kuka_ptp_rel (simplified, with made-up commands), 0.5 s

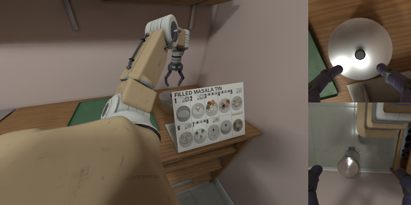R joints 116 34 -90 138 -84 24 105, 273 -212 125, 0 0 -100, 0 100 0, 126, tips 0 -74 146, 0 74 147. L joints -36 141 -24 56 -36 69 -91, 344 673 194, 0 0 -100, 97 -23 0, 59, tips 0 38 146, 0 -38 146. Torso joints 475. Base. Head 75 35. Camera 46 86 501, 22 78 -58, 96 -27 0

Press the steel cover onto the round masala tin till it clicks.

L: PTP_REL {A1 0.10, A2 1.21, A3 -1.74, A4 -2.11, A5 0.55, A6 3.27, A7 -0.20}
L: GRIP(59.9)
